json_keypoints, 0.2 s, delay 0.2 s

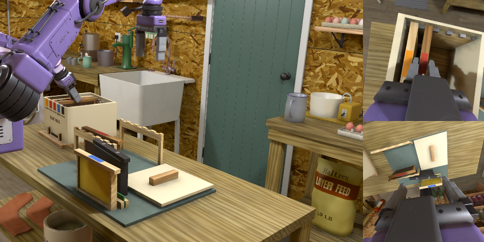R 583 -71 1302, 0 0 -100, 0 -100 0, 94. L 655 549 1030, 55 -2 -84, -3 -100 0, 27. Base. Camera -266 -1157 1464, 65 71 -26, 74 -67 5
{"right": {"points": [582.8, -70.7, 1422.3, 582.7, -13.8, 1302.2, 582.7, -127.8, 1302.3]}, "left": {"points": [589.6, 551.5, 1130.1, 654.5, 525.8, 1029.6, 655.9, 573.0, 1029.6]}, "base": [0.0, 0.0, 0.000]}

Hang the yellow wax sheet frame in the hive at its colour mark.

{"right": {"points": [582.8, -70.6, 1422.2, 582.8, -13.6, 1302.2, 582.8, -127.6, 1302.2]}, "left": {"points": [588.1, 548.8, 1147.9, 653.0, 523.0, 1047.5, 654.6, 570.2, 1047.6]}}
